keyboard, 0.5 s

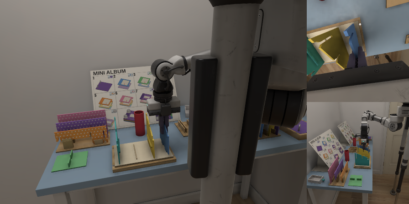R 23 349 646, 0 100 1, 98 0 21, 4. Base. Camera 443, -2 34 94, 100 5 0

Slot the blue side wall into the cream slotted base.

> f4 x4
